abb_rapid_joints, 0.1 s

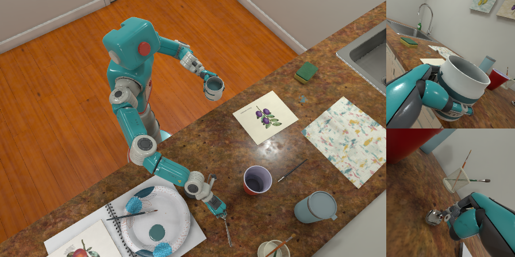R joints 108 62 -122 52 71 -26 44, 466 -462 37, 29 -18 -94, 80 -49 35, 0, tips 14 29 53, 11 31 82, 4 29 50, -7 27 44, -15 26 40. L joints 40 31 -39 135 16 -59 118, 368 -9 117, 32 -93 -19, -95 -32 0, 63, tips 9 8 81, 14 -69 82, 3 -67 84, -8 -68 81, -19 -69 67. Torso joints 325. Camera 391 -631 1028, -7 43 -90, 99 17 0
T_ROB_R: MoveAbsJ [107.9,62.0,-122.0,52.0,70.9,-25.9,44.2], vmax, fine, tool0;
T_ROB_R: g_MoveTo 0.0;
T_ROB_R: Set_thumb [14.0,28.9,53.4];
T_ROB_R: Set_index [11.3,31.5,82.2];
T_ROB_R: Set_middle [3.7,28.9,49.6];
T_ROB_R: Set_ring [-7.0,26.6,43.8];
T_ROB_R: Set_little [-15.1,25.6,40.0];
T_ROB_L: MoveAbsJ [40.3,31.4,-38.6,134.6,16.1,-58.8,117.8], vmax, fine, tool0;
T_ROB_L: g_MoveTo 63.4;
T_ROB_L: Set_thumb [9.1,7.6,81.0];
T_ROB_L: Set_index [13.6,-68.9,82.1];
T_ROB_L: Set_middle [2.7,-66.9,84.1];
T_ROB_L: Set_ring [-8.2,-68.1,81.2];
T_ROB_L: Set_little [-18.8,-68.9,66.5];
Set_torso [324.6];

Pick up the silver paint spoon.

T_ROB_R: MoveAbsJ [107.4,61.8,-122.0,51.7,70.8,-25.5,44.5], vmax, fine, tool0;
T_ROB_R: Set_thumb [14.0,28.9,53.5];
T_ROB_R: Set_index [11.2,31.5,82.4];
T_ROB_R: Set_middle [3.7,28.3,50.3];
T_ROB_R: Set_ring [-6.8,26.4,44.2];
T_ROB_R: Set_little [-15.0,25.6,39.9];
T_ROB_L: MoveAbsJ [40.4,31.4,-38.5,134.7,16.2,-58.9,117.8], vmax, fine, tool0;
T_ROB_L: g_MoveTo 51.1;
T_ROB_L: Set_thumb [11.3,-37.6,77.1];
T_ROB_L: Set_index [13.3,-46.5,84.9];
T_ROB_L: Set_middle [3.3,-48.0,83.0];
T_ROB_L: Set_ring [-7.9,-55.3,83.0];
T_ROB_L: Set_little [-18.9,-68.9,66.5];
